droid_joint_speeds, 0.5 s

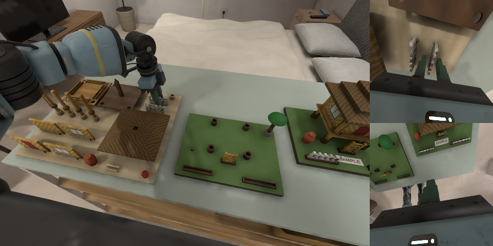R joints 13 129 28 111 128 -84 34, 421 -351 279, 0 -1 -100, -1 -100 1, 0. L joints 118 30 -100 66 -79 76 -56, 633 208 33, 0 -14 -99, 100 -1 0, 24. Torso joints 387. Base. Head 11 51. Camera 196 15 464, 61 13 -78, 20 -98 0

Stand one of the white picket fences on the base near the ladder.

[0.00, 0.00, 0.00, 0.00, 0.00, 0.00, 0.00, 1.00, 0.00, 0.00, 0.00, 0.00, 0.00, 0.00, 0.00, 1.00, 0.000, 0.000, 0.000, 0.000, 0.00, 0.00]
